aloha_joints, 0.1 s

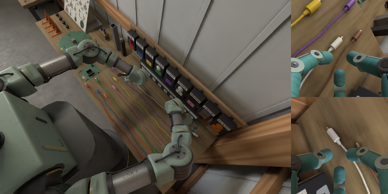R joints 87 26 -122 74 90 -91 -28, 623 -332 54, 24 -54 -81, -36 73 -59, 24, tips 0 -20 146, 17 10 146, -17 10 146. L joints 82 8 -114 68 110 -123 11, 576 192 66, 10 67 -74, 8 73 67, 24, tips 0 20 147, 17 -10 146, -17 -10 146. Torso joints 421. Base. Camera 298 -285 894, 28 30 -91, 76 -65 2
[1.435, 0.139, -1.988, 1.188, 1.921, -2.146, 0.195, 0.17, 0.000, 0.020, 0.147, 0.017, -0.010, 0.146, -0.017, -0.010, 0.146, 1.523, 0.461, -2.124, 1.300, 1.568, -1.585, -0.492, 0.17, 0.000, -0.020, 0.146, 0.017, 0.010, 0.146, -0.017, 0.010, 0.146, 0.421, 0.000, 0.000, 0.000]

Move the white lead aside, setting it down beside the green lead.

[1.410, 0.137, -1.971, 1.116, 1.930, -2.126, 0.178, 0.17, 0.000, 0.020, 0.147, 0.017, -0.010, 0.146, -0.017, -0.010, 0.146, 1.500, 0.416, -2.134, 1.192, 1.631, -1.636, -0.399, 0.17, 0.000, -0.020, 0.146, 0.017, 0.010, 0.146, -0.017, 0.009, 0.146, 0.421, 0.000, 0.000, 0.000]
